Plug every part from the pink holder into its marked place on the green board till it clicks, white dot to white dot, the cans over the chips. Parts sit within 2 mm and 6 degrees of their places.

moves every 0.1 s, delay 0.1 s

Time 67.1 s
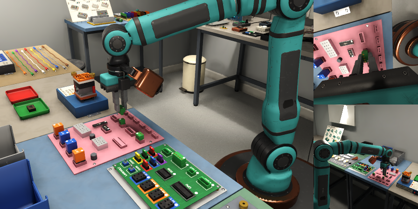C527 R472614462500600501582500558015

R552499436
R552499435499500500500
R552500435
R553500435
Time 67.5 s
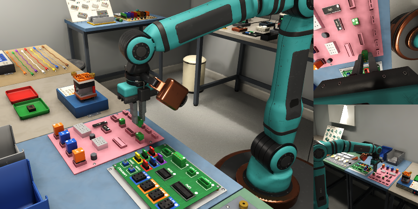C527 R489614442500600501582500558015

R553500435
R553499435
R553499435
R552499435
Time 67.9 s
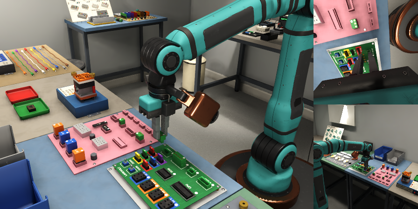C527 R505614421499600501582500558015

R552500435
R551501437
R547506443
R540511452
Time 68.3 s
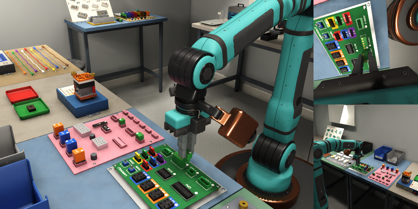C527 R522614400499600501582500558015

R527514467
R516514481
R507510492
R503506498
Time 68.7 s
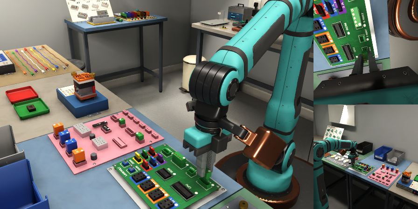C527 R530619389500600500582500558015

hold
hold
hold
R500499501
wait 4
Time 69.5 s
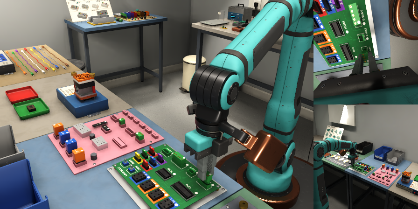C527 R531620388500600500582500558015

R500498502
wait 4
R500500501
hold
R501502501
